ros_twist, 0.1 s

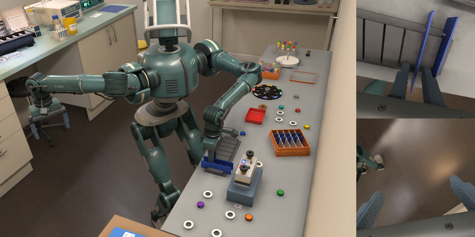R 57 -590 192, 0 0 -100, 0 -100 0, 110. L 443 -90 41, -1 0 -100, 51 -86 0, 22. Base. Camera 1226 -757 915, -70 46 -55, 57 82 -5

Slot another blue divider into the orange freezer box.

right_twist: {linear: {x: 0.000, y: 0.000, z: 0.000}, angular: {x: 0.00, y: 0.00, z: 0.00}}
right_gripper: {position: 0.110}
left_twist: {linear: {x: 0.000, y: 0.000, z: 0.000}, angular: {x: 0.00, y: 0.00, z: 0.00}}
left_gripper: {position: 0.000}
cmd_vel: {linear: {x: 0.000, y: 0.000}, angular: {z: 0.00}}
